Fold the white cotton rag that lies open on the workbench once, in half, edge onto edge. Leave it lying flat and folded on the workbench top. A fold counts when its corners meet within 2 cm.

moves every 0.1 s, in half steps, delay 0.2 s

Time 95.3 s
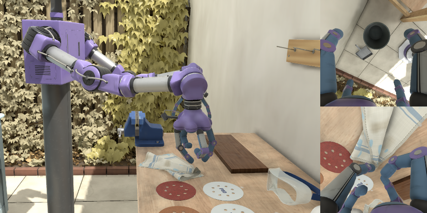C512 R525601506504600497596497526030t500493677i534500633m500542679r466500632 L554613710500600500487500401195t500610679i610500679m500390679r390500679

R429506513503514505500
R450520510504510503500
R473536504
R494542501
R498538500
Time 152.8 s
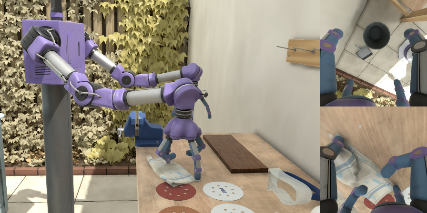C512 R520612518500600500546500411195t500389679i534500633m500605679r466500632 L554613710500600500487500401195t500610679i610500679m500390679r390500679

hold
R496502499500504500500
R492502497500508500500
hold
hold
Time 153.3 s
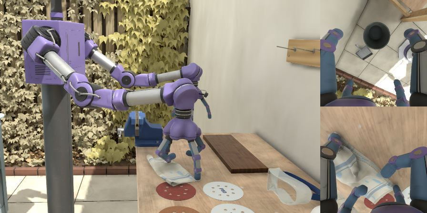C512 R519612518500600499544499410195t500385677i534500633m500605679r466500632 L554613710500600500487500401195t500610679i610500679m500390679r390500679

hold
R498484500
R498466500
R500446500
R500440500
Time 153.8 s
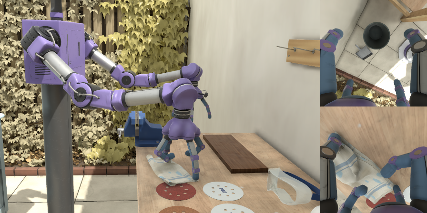C512 R519610518500600499543500410195t500384677i534500633m500605679r466500632 L554613710500600500487500401195t500610679i610500679m500390679r390500679

R500446498
R500462498
R502480500
hold
hold
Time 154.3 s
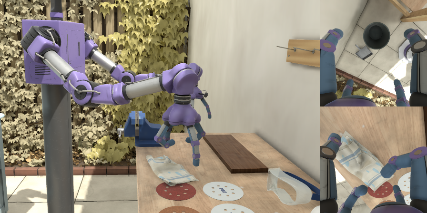C512 R519598517500600499543499410195t500384677i534500633m500605679r466500632 L554613710500600500487500401195t500610679i610500679m500390679r390500679

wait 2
Rt500511503m500488502
Rt500532509m500482504
Rt500533508m500482504
Rt500533505m500482502
Rt500533501m500482502
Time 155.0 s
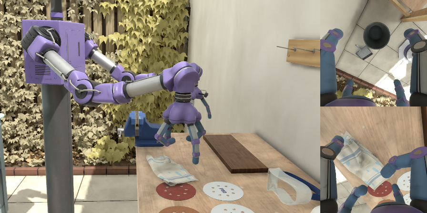C512 R519597518500600500543500410166t500406684i534500633m500592682r466500632 L554613710500600500487500401195t500610679i610500679m500390679r390500679

Rt500533498m500482501
Rt500532495m500482500
Rt500528494m500482499
Rt500521494m500483498
Rm500485498
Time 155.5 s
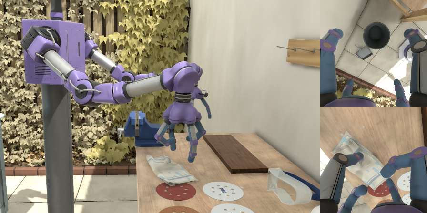C512 R519597518500600500543500410079t500463682i534500633m500562683r466500632 L554613710500600500487500401195t500610679i610500679m500390679r390500679

Rm500486498
Rm500488499
Rm500488499
R497500504500492500500t500502499m500488498
R493500509502474500500m500489498
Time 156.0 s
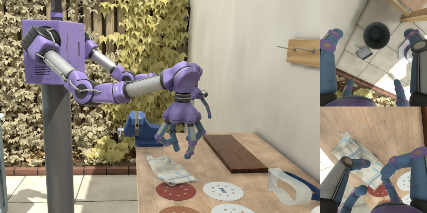C512 R519597518500600500543500410048t500475678i534500633m500543681r466500632 L554613710500600500487500401195t500610679i610500679m500390679r390500679

R487502516502452500500t500502499
R482504524500432500500
R479504529500420500500
R479504531500416500500
R479504531500414500500
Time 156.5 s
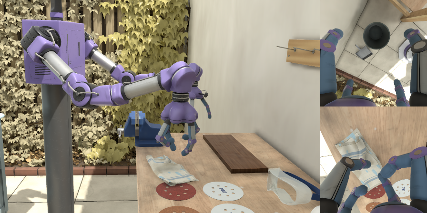C512 R516598522500600500575500433034t500477677i534500633m500530679r466500632 L554613710500600500487500401195t500610679i610500679m500390679r390500679

R477506533502414502500
R477506531502414502500
R479506531502412502500
R479504531500412500500
R477504531500414500500
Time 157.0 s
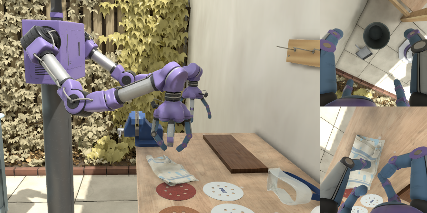C512 R510599530500600500600500506033t500477677i534500633m500530679r466500632 L554613710500600500487500401195t500610679i610500679m500390679r390500679

R477504529500416500500
R479506529500418500500
R482506525498430498500
R487504520496448497500
R492502511498468498500
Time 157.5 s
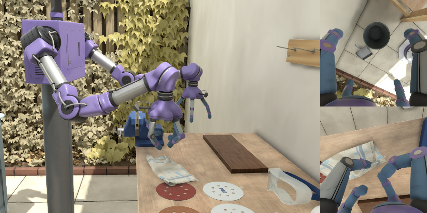C512 R504600537502600499568500574033t500477677i534500633m500530679r466500632 L554613710500600500487500401195t500610679i610500679m500390679r390500679

hold
R500500500
R500498500500500500500
hold
R500502500
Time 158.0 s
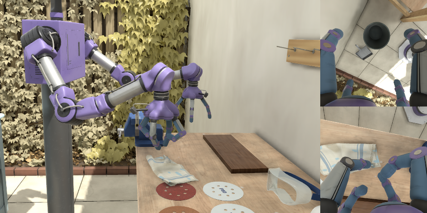C512 R503601540503600498552500586033t500477677i534500633m500530679r466500632 L554613710500600500487500401195t500610679i610500679m500390679r390500679

R500514498501502504500
R500526498503504509500
R500530498501504508500
R498526498497504504500
R498516498
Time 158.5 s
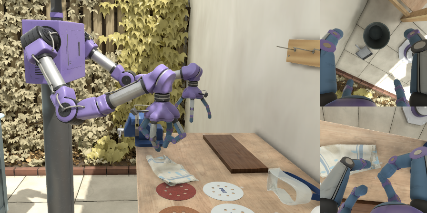C512 R503604539500600499553501585033t500477677i534500633m500530679r466500632 L554613710500600500487500401195t500610679i610500679m500390679r390500679

hold
hold
hold
R500506500
R500514502
R500518502
